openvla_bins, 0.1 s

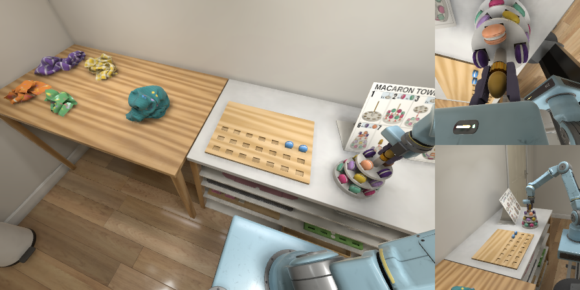R 572 49 610, 0 58 82, 24 79 -56, 26. Base. Camera 711, 0 -57 -82

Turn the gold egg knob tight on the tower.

126 128 128 128 148 157 0 128 128 128
